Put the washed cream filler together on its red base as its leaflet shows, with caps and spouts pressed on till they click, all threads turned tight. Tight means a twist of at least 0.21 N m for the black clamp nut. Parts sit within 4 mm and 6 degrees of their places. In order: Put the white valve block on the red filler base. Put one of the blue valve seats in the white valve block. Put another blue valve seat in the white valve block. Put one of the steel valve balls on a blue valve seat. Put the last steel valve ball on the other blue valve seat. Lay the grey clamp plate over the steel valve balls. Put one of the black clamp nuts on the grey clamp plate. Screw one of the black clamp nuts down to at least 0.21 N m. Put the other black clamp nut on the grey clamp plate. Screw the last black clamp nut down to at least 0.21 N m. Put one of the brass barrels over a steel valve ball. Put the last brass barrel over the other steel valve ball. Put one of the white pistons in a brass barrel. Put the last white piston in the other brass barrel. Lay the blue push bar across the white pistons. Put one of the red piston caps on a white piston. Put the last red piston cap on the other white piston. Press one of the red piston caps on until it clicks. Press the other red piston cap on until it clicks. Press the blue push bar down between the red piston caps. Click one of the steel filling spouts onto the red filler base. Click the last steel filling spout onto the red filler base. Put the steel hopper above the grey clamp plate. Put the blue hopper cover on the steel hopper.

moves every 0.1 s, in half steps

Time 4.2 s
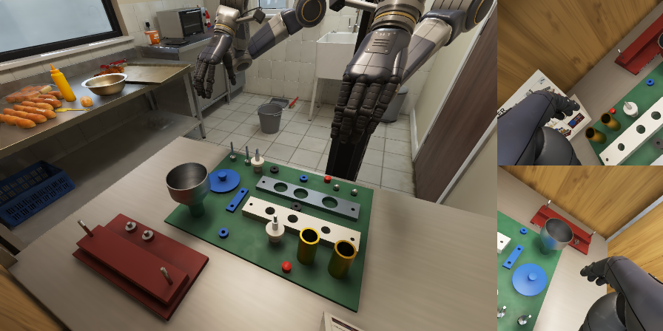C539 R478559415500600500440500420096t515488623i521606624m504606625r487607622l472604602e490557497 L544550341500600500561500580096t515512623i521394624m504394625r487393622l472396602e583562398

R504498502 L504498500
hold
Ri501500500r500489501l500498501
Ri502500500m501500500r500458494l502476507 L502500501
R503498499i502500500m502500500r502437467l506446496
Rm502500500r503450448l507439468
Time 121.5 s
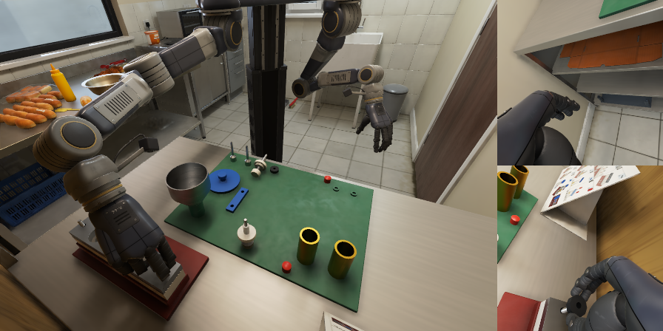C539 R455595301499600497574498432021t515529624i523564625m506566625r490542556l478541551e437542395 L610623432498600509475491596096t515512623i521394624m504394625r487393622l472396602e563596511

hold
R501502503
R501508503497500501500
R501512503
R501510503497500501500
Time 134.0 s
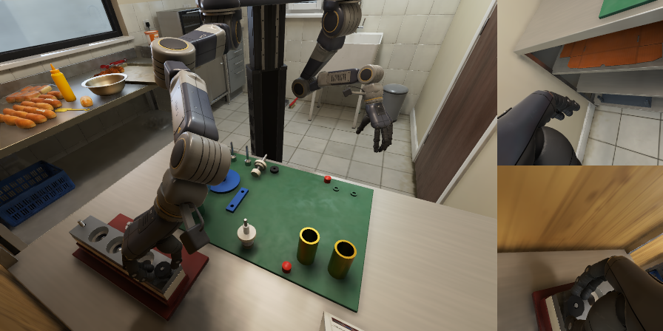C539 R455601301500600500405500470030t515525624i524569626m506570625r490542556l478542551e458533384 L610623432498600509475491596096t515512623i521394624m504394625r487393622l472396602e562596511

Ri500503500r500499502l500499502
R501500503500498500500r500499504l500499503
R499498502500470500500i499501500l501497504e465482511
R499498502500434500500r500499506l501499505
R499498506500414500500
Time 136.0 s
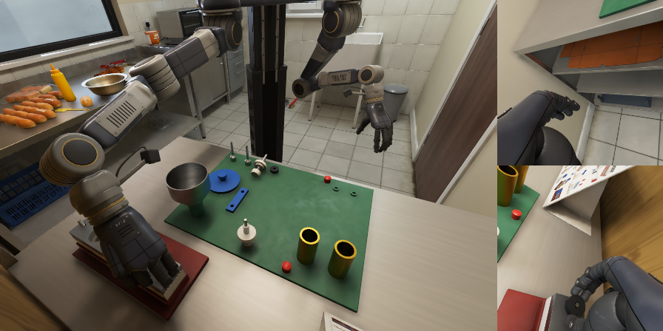C539 R455601301500600500571500430023t515527624i523566626m506565625r490540565l479539559e441543393 L610623432498600509475491596096t515512623i521394624m504394625r487393622l472396602e563596511

R498498504499546502500t502518495i499491497m500493497e444498540
R500496504500558500500t502516495r500500497l501500497
R501496503500564500500t503517495i499490497m499491497r500500497l501501498
R501496503498564499500t503516495i498489497l501501498
R503496504497562501500r500500497l500500498
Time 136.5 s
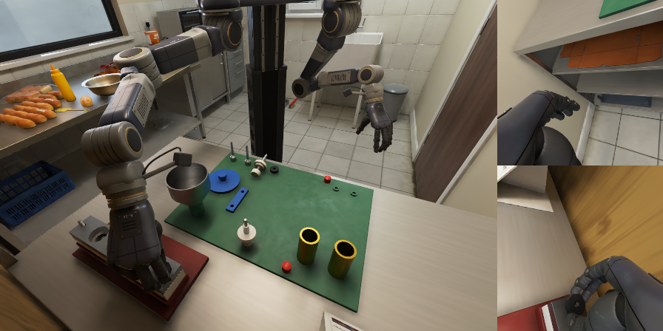C539 R455601301500600500523500403021t515530624i524566626m506565625r490540561l479540555e429539401 L610623432498600509475491596096t515512623i521394624m504394625r487393622l472396602e563596511

R501496503500562500500m500492497l500500498e500452496
R502496501500562500500r500501497l500500498 Le501502498
R504496502500568500500
R503496504501574498500r500501498l500501498e534470471
R502498501501586498500
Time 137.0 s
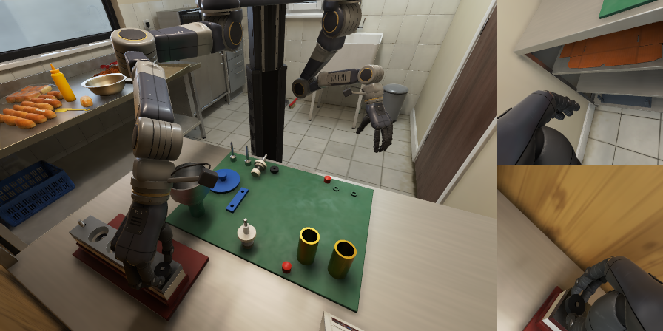C539 R455601302500600500461501408021t515529624i524565626m506564625r490541557l478541552e433529397 L610623432498600509475491596096t515512623i521394624m504394625r487393622l472396602e563596511

R502496501500600500500e575492449
R502496501499602502500r499501499l500501499
R502496501500596500500
R502496501498582499500t502512497i499493498m500495498r500501500
R501496503498548499500t501504500i500498500m500499500r501500500
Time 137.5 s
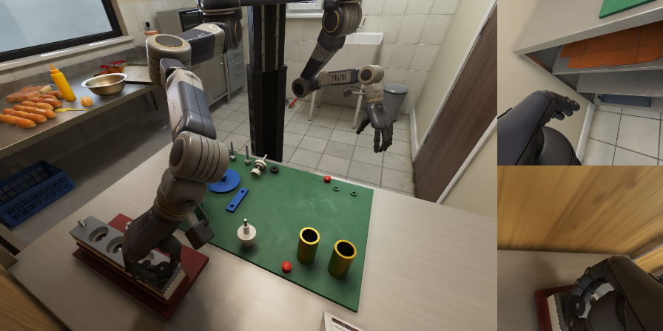C539 R455601301500600500406500467022t514528624i524565625m506564625r490542556l478542551e455532385 L610623432498600509475491596096t515512623i521394624m504394625r487393622l472396602e563595511

R503496504500516500500t501500500i500502500m500501500r501499501l500499501
Rt501498500i500503500m500502500
R501498503t501497500i500504500m500503500
Rt501497500i500504500m500503500
hold
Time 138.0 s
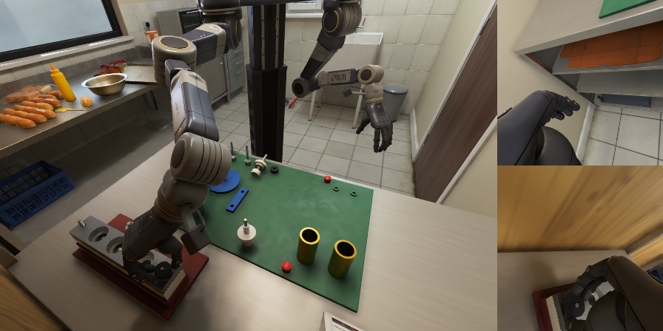C539 R455601301500600500405500470030t515524624i524570626m506568625r491541557l478541552e458532384 L610623432498600509475491596096t515512623i521394624m504394625r487393622l472396602e562595511

Rm500502500r500499502l501500502
Rr500498503l501499504
Rm500501500r499500505l500499503
R500498504500492500500r499500504l501498503e493488501
R501498503500460500500l501499503
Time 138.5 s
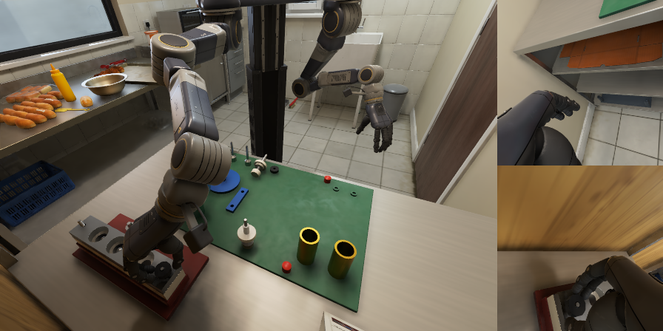C539 R455601301500600500405500467032t515524624i524571626m506570625r490540562l478539556e458531384 L610623432498600509475491596096t515512623i521394624m504394625r487393622l472396602e563596511

R498498504500428500500r500500502
R498496504500410500500r500500502l500500502
R500498504498398499500r500500502e409494551
R501498503498400499500l500500502
R501498503500410500500r500501501e444514540
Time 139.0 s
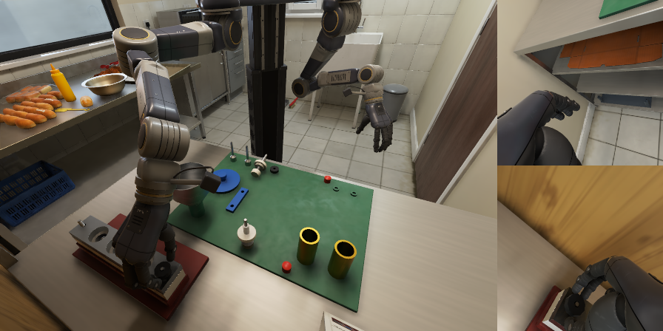C539 R455601302500600500467500406032t515524624i524571626m506570625r490540565l479539559e435528396 L610623432498600509475491596096t515512623i521394624m504394625r487393622l472396602e563595511

R501498503500422500500
R500496500498432499500
R499496502498436499500
R499498502500438500500
R501498503500438500500e514538496
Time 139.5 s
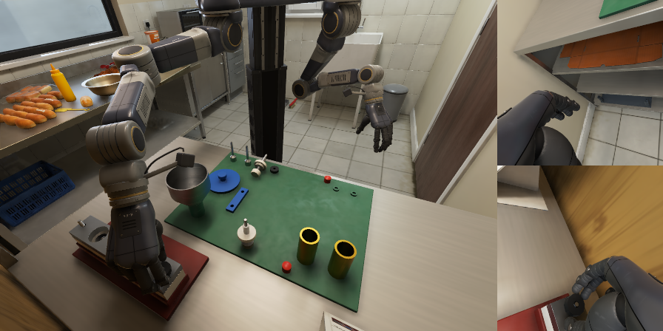C539 R455601301500600500529500404032t515524624i524571626m506570625r490540566l479539560e429538401 L610623432498600509475491596096t515512623i521394624m504394625r487393622l472396602e563597510

R501500503500436500500t500501500i500498500m500499500
R499500502499436502500t500505500i500494500m500495500
R501500503499438502500
R503498504499448502500t500505500i500499500m500495500
R502498505499472502500t500502499i500497499m500499499
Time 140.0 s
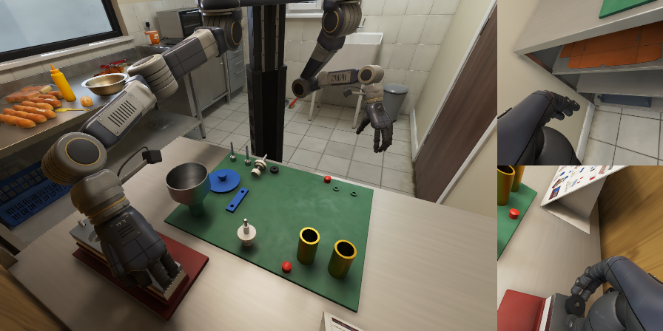C539 R455601301500600500573500432024t515527625i524567626m506566626r490540566l479539560e440543394 L610623432498600509475491596096t515512623i521394624m504394625r487393622l472396602e563596511

Rt501508497i499494498m500496498r500500499l500500499
Rt501515496i499491498m500493497r500500497l501500497
R501496503500500500500m500492497
R501496503t500510498i499494499m500494498r500500497l501501497
Rr500500497l501500497
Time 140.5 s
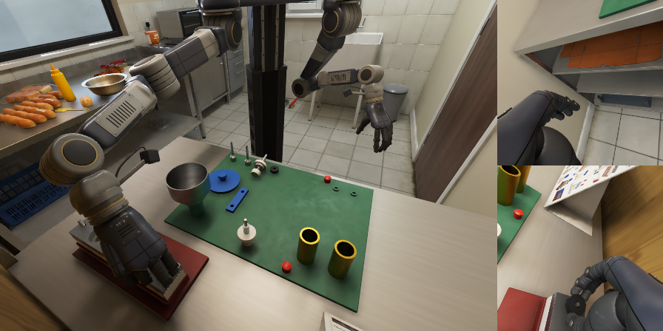C539 R455601301500600500574500432022t515529624i524565626m506566625r490540563l479539557e442542393 L610623432498600509475491596096t515512623i521394624m504394625r487393622l472396602e563596511

R501496503499510502500i499494498l500500498
R499496502499532502500r500500497l500500498e457500529
R498496504500552500500
R500496504498562499500t501511497r500501497l500501498
R501496503498564499500t501513496i499493498m500493497l500501498
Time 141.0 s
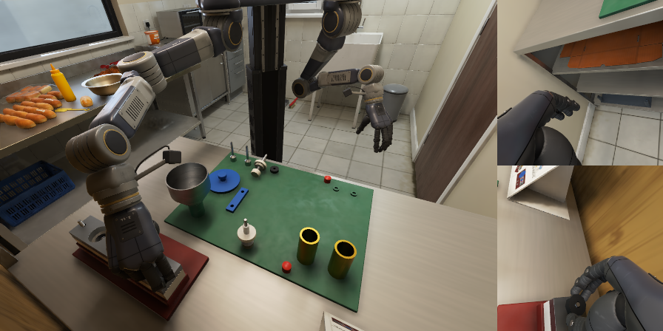C539 R455601301500600500547500412022t515529624i524565625m506566625r490540559l479540553e431542400 L610623432498600509475491596096t515512623i521394624m504394625r487393622l472396602e563596511

R501496503500562500500t502514496i499492498m500492497e481460510
R501496503500562500500t501510498i499494499m500494498r499501498l500501499
R501496503498562499500l500501499
R501496503498564499500
R501496503500568500500t501510497r500502499l500501499e530460473
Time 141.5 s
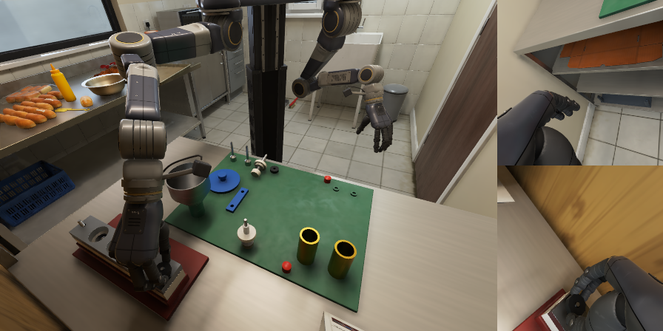C539 R455601302500600500485500401022t515529624i525565626m507567625r490542556l478541551e430531400 L610623432498600509475491596096t515512623i521394624m504394625r487393622l472396602e563596511

R501498503500576500500
R501498503501590498500e560482455
R502496501501602498500
R502496501500602500500
R499496502499594502500e603522451
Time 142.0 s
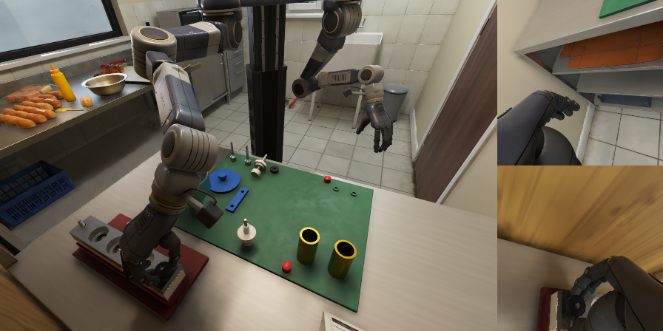C539 R455601301500600500415500448022t514528624i524564626m507566625r490543556l478542551e447528388 L610623432498600509475491596096t515512623i521394624m504394625r487393622l472396602e563596511

R501496503500572500500t501506499i499498499m500497499
R502496505500536500500t500501500i500501500m500501500
R500496504500510500500t501499500i500502500m500502500
Rt501498500i500503500m500503500
Rt500497500i500504500m500504500
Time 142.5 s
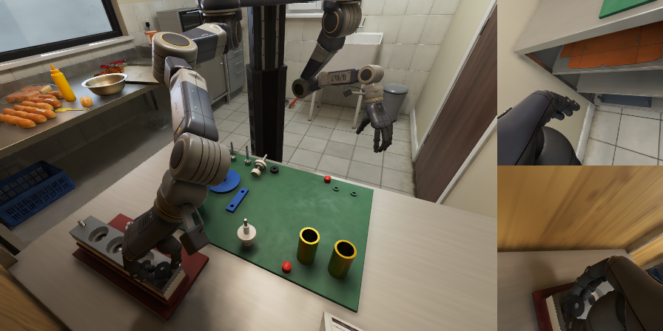C539 R455601301500600500405500470028t515525624i524567626m507569625r490543556l478542551e459531384 L610623432498600509475491596096t515512623i521394624m504394625r487393622l472396602e563596511

Rm500503500
Rm500501500
Rt500499500i500502500r500499502l500499501
R501500503500484500500i500501500r500498506l501498505
R501498503500448500500r500499504l500498504
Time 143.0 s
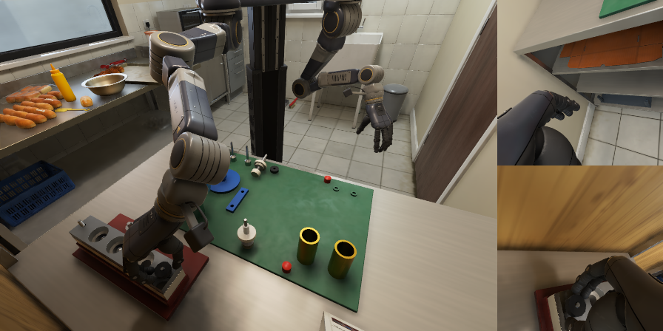C539 R455601301500600500408500461032t515524624i524571626m507571625r490542559l478540554e457530384 L610623432498600509475491596096t515512623i521394624m504394625r487393622l472396602e563596511

R498496504500420500500i499500500r500497504l501498504e408474539
R499498506498404499500r500498504l501498503
R500498504498396499500l501499503e413490553
R501500503500402500500
R501498503500414500500r500500502l500500501
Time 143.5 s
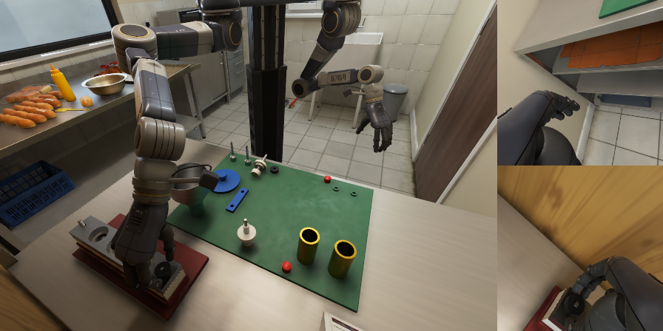C539 R455601302500600501465500406032t515524624i523571626m507571625r490540564l479538558e434527396 L610623432498600509475491596096t515512623i521394624m504394625r487393622l472396602e563596511

R502498501498426499500l500500501
R499498502498434499500e479538518
R499498502500438500500r500501501l500501501
R499498502499440502500
R501498503499438502500
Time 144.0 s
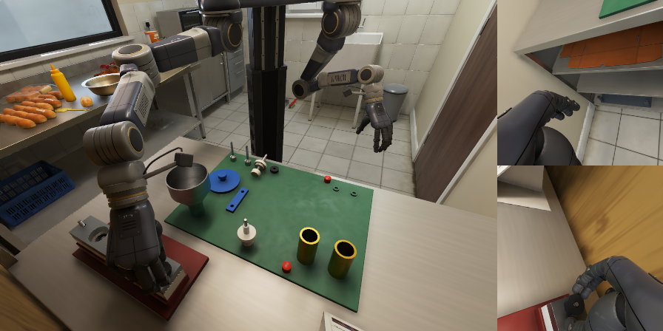C539 R455601301500600500526500404032t515524624i523571626m507571625r490540566l478539559e429538401 L610623432498600509475491596096t515512623i521394624m504394625r487393622l472396602e563597510

R503498504500436500500t500503500i500496500m499496500
R501498503500436500500t500505500i500494500m499495500e545516467
R501500503499438502500i500494500m500495500
R503498504499454502500t500505500i500499500m500495500
Rt500502499i500497499m500498499
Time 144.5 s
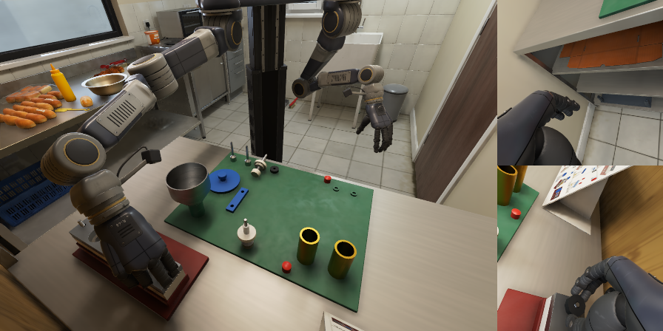C539 R455601301500600500572500431024t515527625i524567626m506565626r490540566l478539559e440542393 L610623432498600509475491596096t515512623i521394624m504394625r487393622l472396602e563596511

R500498504500512500500t501509497i499494498m500496498r500500498l501500499
R498498504500540500500t502516495i499491497m500494497r500500497l501500497
R498496504499556502500t502517495i499491497m500493497r500500497
R500496504497562501500i499491498m500492497r500500497l501500497e452478533
R501496503498564499500t503515496r500500497
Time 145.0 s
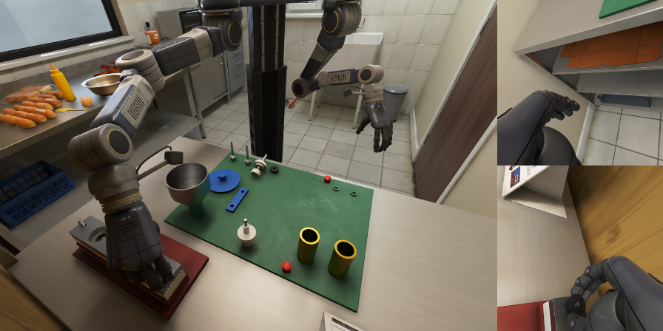C539 R455601301500600500544500410021t514529624i524566625m506565625r490540563l479539556e431541400 L610623432498600509475491596096t515512623i521394624m504394625r487393622l472396602e563596511

R501496503500562500500r500500497l500500498
R503496504500560500500r500500497l500500498
R503496504500562500500e509450487
R503496504500564500500i498490497r500501497l500501498
R503496504500570500500
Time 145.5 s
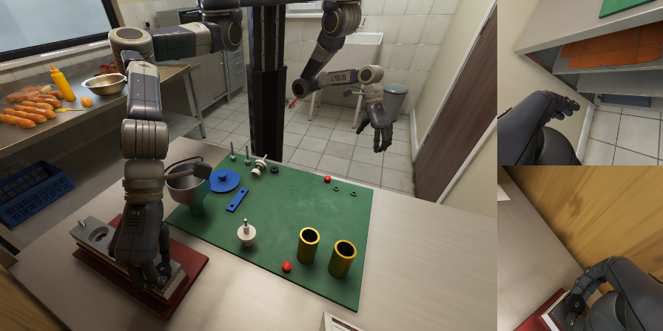C539 R455601302500600500488500401021t515530624i524566626m507565625r490540559l479540553e431529399 L610623432498600509475491596096t515512623i521394624m504394625r487393622l472396602e563596511

R504496502500580500500e550472461
R502496501500594500500r499501499l500501499
R502496501498602499500
R502496501498600499500e595514449
R502496501500592500500t503514496i499492498m499494498r500501499l500501499
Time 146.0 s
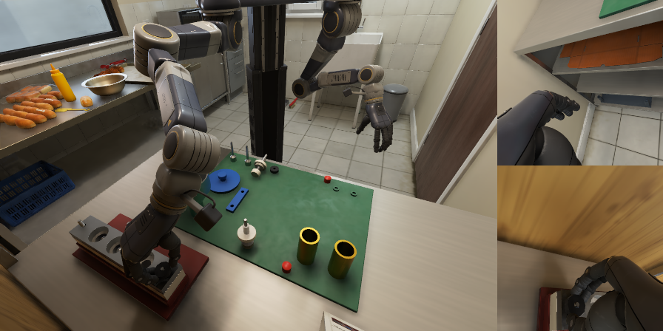C539 R455601301500600500413500451021t514529624i524565625m507564625r490542557l478541552e449527387 L610623432498600509475491596096t515512623i521394624m504394625r487393622l472396602e563596511

R501496503500564500500t501507498i500497499m500497499
R501496503500528500500t501500500i500501500m500501500r500499500l500499500
Rt500498500i500502500m500502500r500499501l500499501
Rt501498500i500503500m500503500
Rt501497500i500504500m500504500
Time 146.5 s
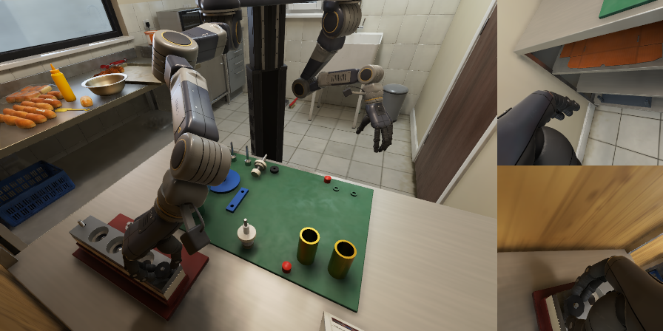C539 R455601301500600500405500470027t514526624i524568625m506567625r490541557l478541552e459530384 L610623432498600509475491596096t515512623i521394624m504394625r487393622l472396602e563596511

hold
hold
R503500504500498500500r500500502l501500502
R501498503500474500500r500499506l501497503
R498498504500438500500l501499505
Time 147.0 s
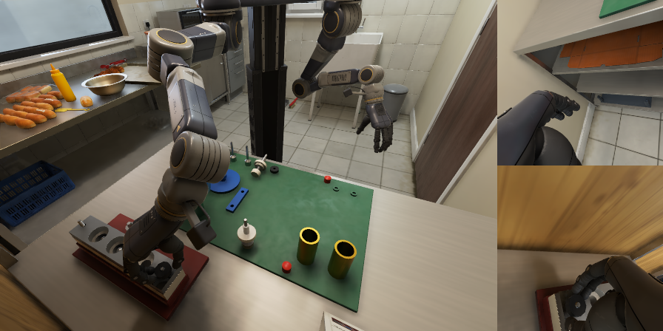C539 R455601301500600500410500457031t515524624i524571625m506570625r490540561l478539554e456529384 L610623432498600509475491596096t515512623i521394624m504394625r487393622l472396602e563596511

R497498505500414500500r500500503e408468541
R500498504500402500500r500500502l500500503
R500498504500398500500r500500502l500500502
R501498503498406499500r500500502e432514545
R502498501498420499500r500500502l501500502 Le501502498
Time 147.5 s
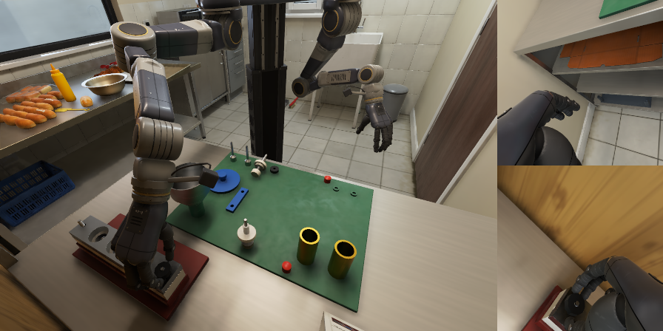C539 R455601302500600500476500403031t515524624i524571625m506570625r490540565l478539559e434526397 L610623432498600509475491596096t515512623i521394624m504394625r487393622l472396602e563595511

R502498501498430499500
R499498502500436500500
R497496501500438500500e493542510
R500500504500440500500
R501498503500438500500
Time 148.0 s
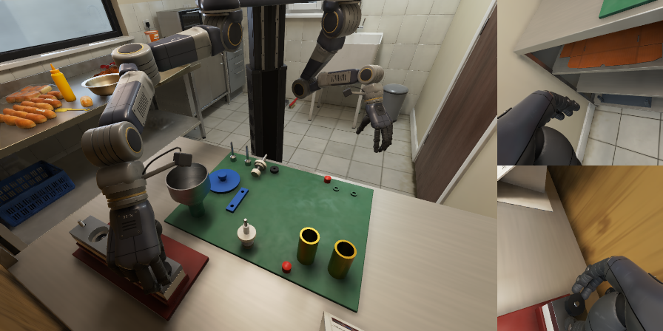C539 R455601302500600500534500406031t515524624i524571625m506570625r490540566l479539560e429537401 L610623432498600509475491596096t515512623i521394624m504394625r487393622l472396602e563596510

R501498503500436500500t500505500i500495500m500495500
R501500503499436502500
R501500503499440502500i500494500m500495500
R503498504499458502500t500504500i499500500m500501500
Rt500504499i499497499m500497499l500500499
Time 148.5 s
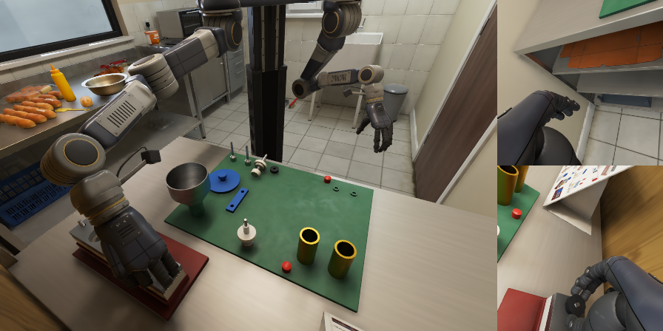C539 R455601301500600500574500432025t515527625i524567626m506567626r490540566l479539560e441542393 L610623432498600509475491596096t515512623i521394624m504394625r487393622l472396602e563596510

Rt501510497i499495498m500495497r500500497l500500497
R500498504m500494498
R501498503500500500500t500511497i499494498m500493497r500500497l501500497
Rm500494498r500500497l501501497
hold
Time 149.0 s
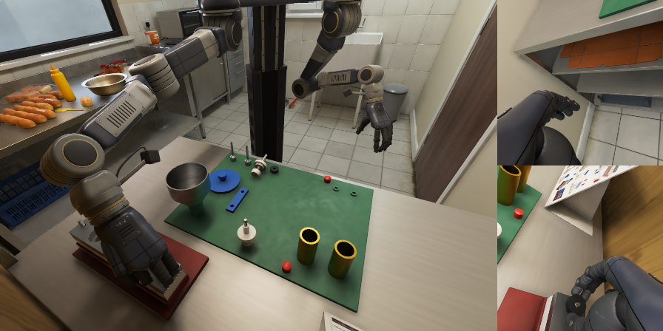C539 R455601301500600500574500433022t515529624i523566625m506566625r490540561l479540555e441542393 L610623432498600509475491596096t515512623i521394624m504394625r487393622l472396602e563596510

Ri500495499r500500497l500500498
Rr500500497l500500498
R500496504
Rr500501498l500501498
hold
hold
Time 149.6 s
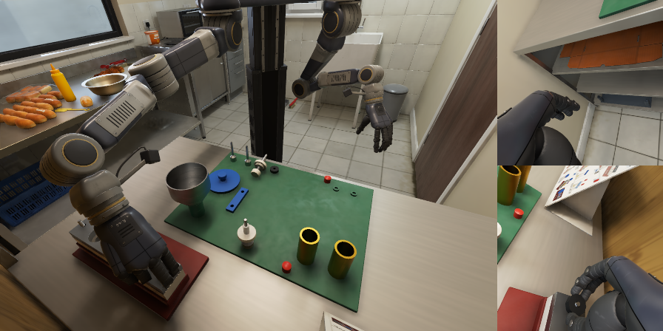C539 R455601301500600500574500432022t515529624i524566625m507566625r490541558l479540552e441542393 L610623432498600509475491596096t515512623i521394624m504394625r487393622l472396602e563596510

R501496503500526500500r499501499l500501499e467496523
R501496503500550500500
R502496505498560499500t500512497i499494499m499493498r500501499
R500496504498564499500t501513496i499493498m499492497r500501499
R501496503500564500500t502514496i498492498m499490497e478458511
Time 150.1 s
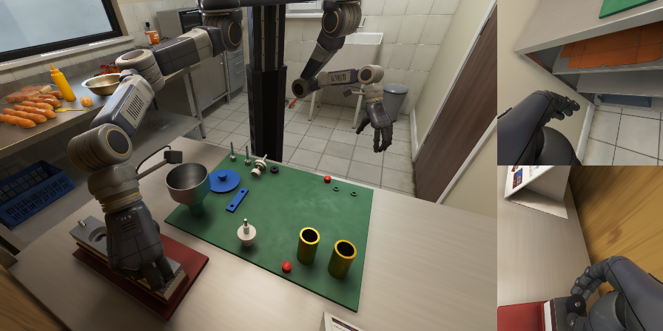C539 R455601302500600500540500408022t514530624i524566625m506567625r490542556l478542551e430540401 L610623432498600509475491596096t515512623i521394624m504394625r487393622l472396602e563596511

R501496503500562500500t502514496r500501499
R501494503500562500500m500491497
R501494503500562500500t501513496
R501496503500566500500t501514496e529454475
R501496503500572500500t501512497i499493498
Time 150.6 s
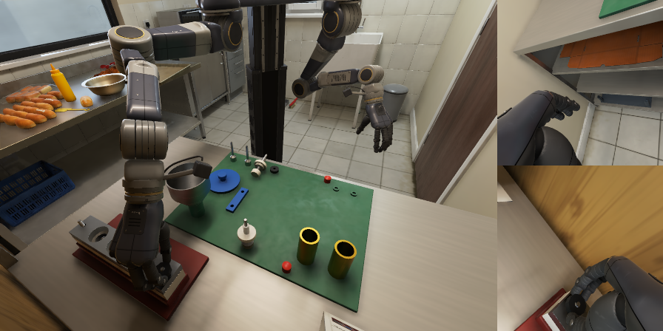C539 R455601302500600500482500402022t515530624i524566625m506566625r490543556l478542551e432527398 L610623432498600509475491596096t515512623i521394624m504394625r487393622l472396602e563596511

R501496503500584500500t501511497m500492497
R501496503500600500500t501513496e576490452
R501496503500602500500t501511497i499494498
R501496503500592500500t500510498i499495499m499494498
R500496504500582500500t500508498i499496499m499495498
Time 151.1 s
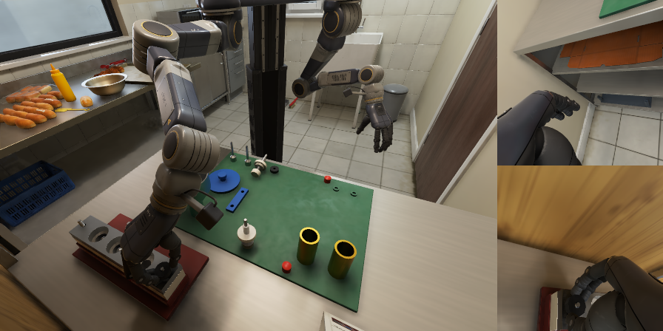C539 R455601301500600500414500449022t515528624i524565625m507566625r490543556l478542551e451526387 L610623432498600509475491596096t515512623i521394624m504394625r487393622l472396602e563596511

R500496504500552500500t500504499i500499500m500498499
Rt500500499i500501500m501501500
Rt500499500i500502500m501502500
R500496504500500500500t500498500i500504500m500503500
Rt500498500m500503500
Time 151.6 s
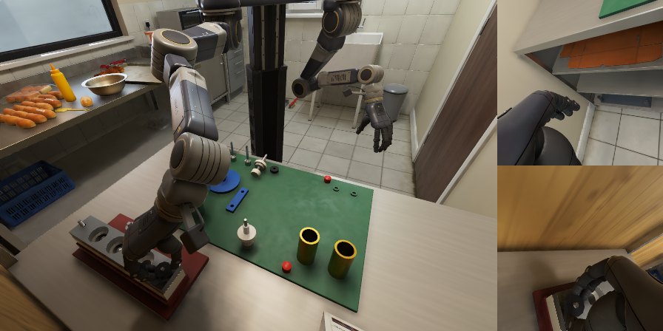C539 R455601302500600500405500470027t515526624i524568625m507568625r490543556l478542551e459530384 L610623432498600509475491596096t515512623i521394624m504394625r487393622l472396602e562596511

hold
Rt500499500
R501498503500496500500t500499500r500500503l500499501
R501498503499466502500t500499500m499500500r500499504l501498505e461478513 Le503502499
R501498503499432502500r500498507l500499504
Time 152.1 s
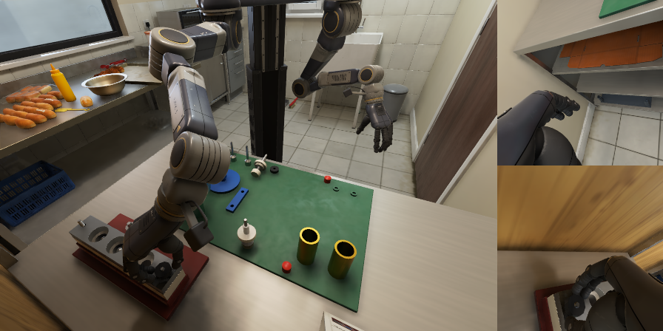C539 R455601301500600500408500460031t515524624i524570625m507570625r490542558l478540553e455528385 L610623432498600509475491596096t515512623i521394624m504394625r487393622l472396602e563596511

R497498505500410500500l500499503
R500498504501398498500r500501503l500500502e409482551
R500496504500400500500r500500502
R501498503500410500500r500500502l500500502
R502498501498422499500r500499502e455528533
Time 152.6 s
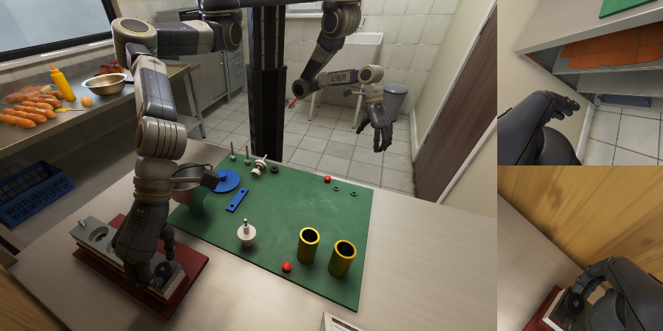C539 R455601302500600501472501404031t515524624i524570625m506570625r490541564l478540557e434525397 L610623432498600509475491596096t515512623i521394624m504394625r487393622l472396602e563596510

R500498500498432499500l500500502
R499496502498438499500r500499501
R498498504500440500500l501500501
R498498504500440500500
R501500503500436500500
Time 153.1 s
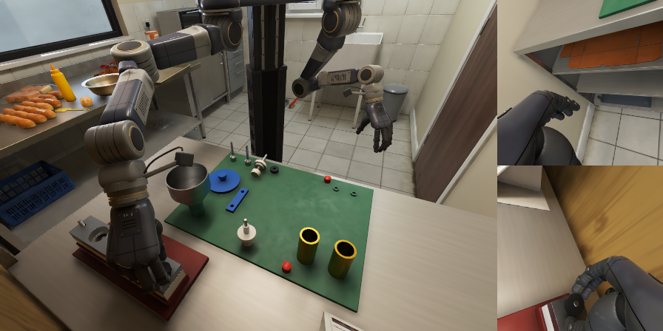C539 R455601302501600500530500405031t515524624i524570625m506570625r490540566l479540559e429537401 L610623432498600509475491596096t515512623i521394624m504394625r487393622l472396602e563596511

R502500501499434502500t500504500i500495500m500495500
R501498503499436502500
R503498504499444502500t500504500i500495500m500495500
R503498504499464502500t500504500i500500499m500500499
R502498505499490502500t500499500i500498499m500499499
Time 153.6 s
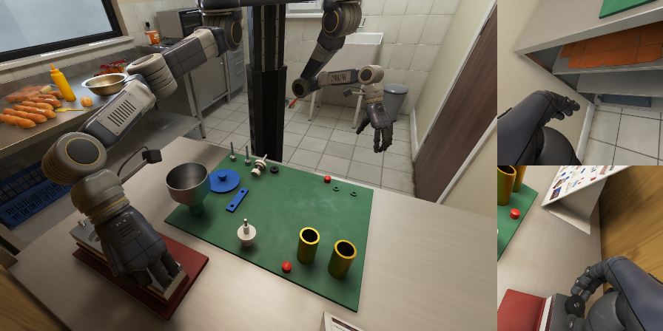C539 R455601301500600500573500432024t515527624i524567626m506566626r490540566l479540559e441542393 L610623432498600509475491596096t515512623i521394624m504394625r487393622l472396602e563596511

R500498504500522500500t500505499i499495499m500496499r500500499e471494521
R500498504500548500500t501512497i499492499m500493498r500500497l500500498
R500496504500562500500t502517495i498491498m500491497
R500496504500566500500m500491497r500500497l501500497
R500498504499564502500i498490497m500490496r500500497
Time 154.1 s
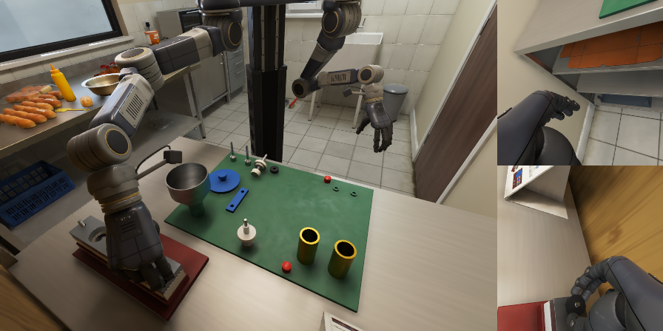C539 R455601302500600501540500408021t514530624i524566626m506566625r490540563l479540557e430539400 L610623432498600509475491596096t515512623i521394624m504394625r487393622l472396602e563596511

R501496503497562501500t503515496r500500497l501501498e491450500
R500496504498562499500r500500497l500500498
R500496504500562500500t504515496m499490497r500500497l500500498
R501496503500566500500e526468477
R501496503499574502500r500501498l500501498
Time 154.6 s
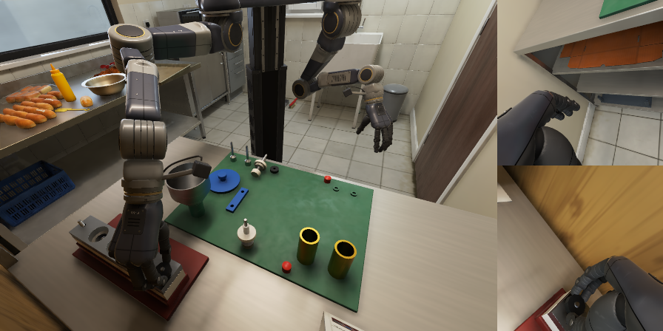C539 R455601302501600500482500402021t515529624i524566625m506565625r491540559l479540554e431527398 L610623432498600509475491596096t515512623i521394624m504394625r487393622l472396602e563596511

R503498504499588502500
R503498504500602500500
R501496503500602500500t501516495m500492497r499501499l500501499
R501496503501592503500e595522454
R501496503501580503500t500512497i499493499m500494498
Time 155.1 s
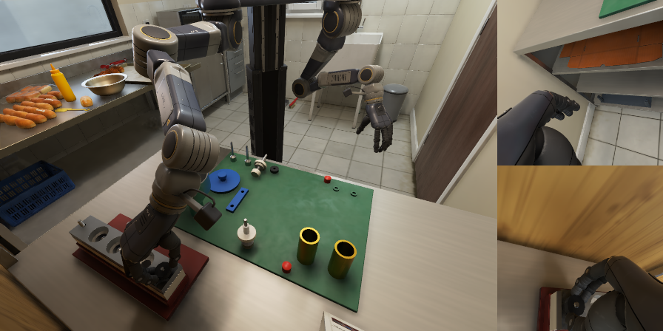C539 R455601301501600500413500450021t516529624i524566625m506564625r490541557l478542552e451528387 L610623432498600509475491596096t515512623i521394624m504394625r487393622l472396602e563596511

R500496504500548500500t500504499i500498499m500498499r501500500
R502496505500516500500t501500500i500501500m500501500l500499501
Rt501498500i500502500m500502500
Rt500497500i500503500m500503500
R501498503t500497500i500504500m500503500
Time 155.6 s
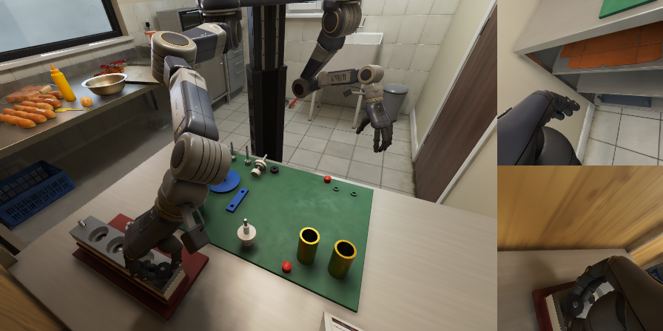C539 R455601302500600500405500470025t516527624i524568626m506566626r491541557l478541552e458530384 L610623432498600509475491596096t515512623i521394624m504394625r487393622l472396602e563596511

Ri500503500m500503500r500499501
Rt500498500i500501500m500502500r499499502l500500502
R501498503500494500500t499499500r499499506
R499498502500462500500t499499500r499500504l501499505e456480515 Le501500498
R499496502500430500500r500500503
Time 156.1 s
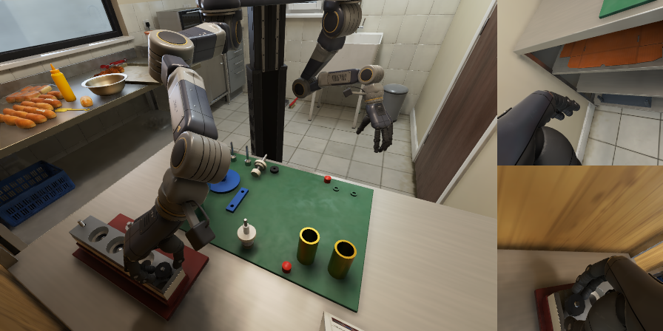C539 R456601301500600500406500465032t516524624i524571626m506570626r490540561l478541554e454529385 L610623432498600509475491596096t515512623i521394624m504394625r487393622l472396602e563596511

R497498505500410500500r500500502l501499504
R500498504498398499500r500500502e408484553
R501498503498398499500r500500502
R501498503500410500500r500500502
R501498503498422499500
